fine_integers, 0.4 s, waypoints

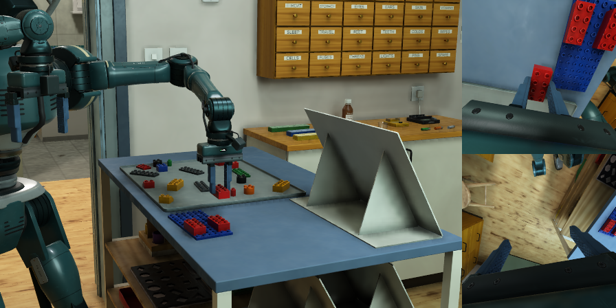R 368 -194 286, 0 0 -100, 0 100 0, 110. L 496 285 75, 0 0 -100, -60 -80 0, 30. Base. Camera 1318 -1042 503, -50 84 -21, 86 51 0
36843,-19413,28595,-6,-31415,-2,11000,49582,28488,7471,-29782,9868,-15,3035,0,0,0

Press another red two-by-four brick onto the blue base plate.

36859,-19414,28634,-3,-31418,-11,11000,50461,21903,5483,-30131,9039,-75,2134,-1,0,4
